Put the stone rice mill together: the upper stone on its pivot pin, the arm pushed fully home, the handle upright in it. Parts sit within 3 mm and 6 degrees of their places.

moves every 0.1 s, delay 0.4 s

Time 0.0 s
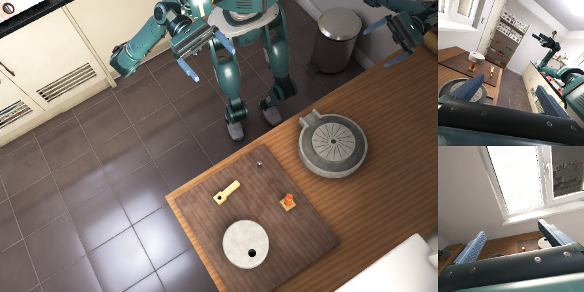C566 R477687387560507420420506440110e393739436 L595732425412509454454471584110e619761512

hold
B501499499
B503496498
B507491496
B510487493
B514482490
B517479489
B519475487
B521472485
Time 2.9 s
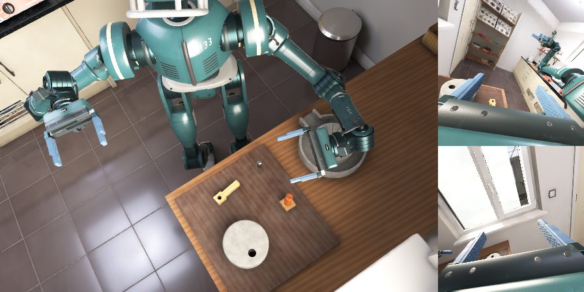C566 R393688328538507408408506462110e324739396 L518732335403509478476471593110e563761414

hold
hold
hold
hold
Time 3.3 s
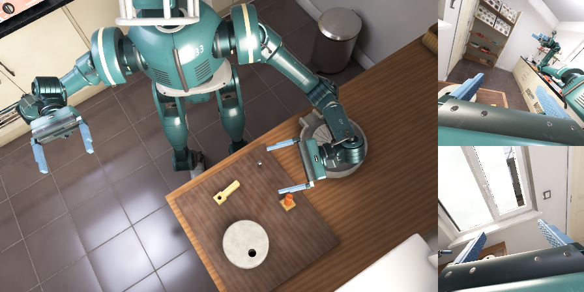C566 R386688324537507407407506464110e319739394 L511732329403509480478471593110e557761407

hold
hold
L500505503500500498460
L499511507500499496460
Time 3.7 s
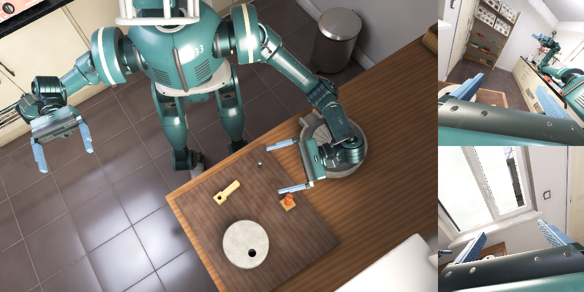C566 R386688324537507407407506464110e319739394 L511732330403509479478471593110e557761407

L498521513500497493460
L498531518500496489464
L498541524500496485500
L497547528500495483500
L497550531500495482500
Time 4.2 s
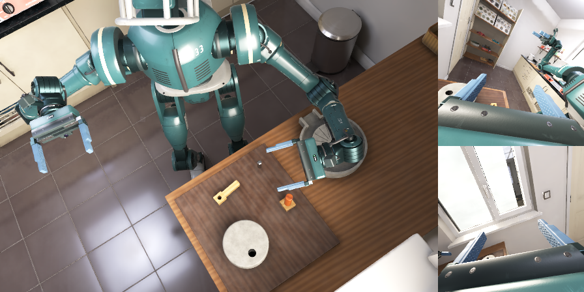C566 R386688324537507407407506464110e319739394 L511734331403512479477471593096e558762409

L498551531499495481500
L498551531500495481500e503497545
L498550531500495481500
L498549530500495482500
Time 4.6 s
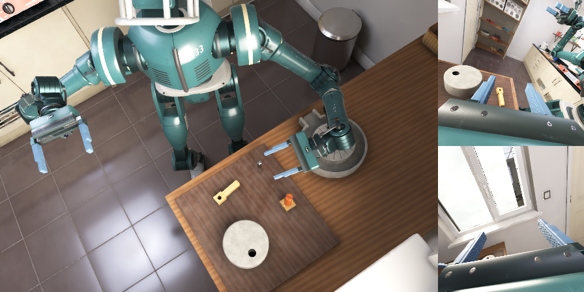C566 R386687324537507407407506464110e319739394 L510750340409530473465477591060e562763424

L498547527500495484500
L494543518500496487500
L490539509500498491500
L490530501501499495500
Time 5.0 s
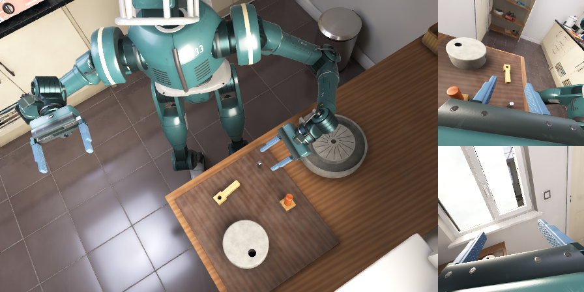C566 R386687324537507407407506464110e319739394 L509771354423553466454490588060e564762444

L492520498
L496509497
hold
L500500500
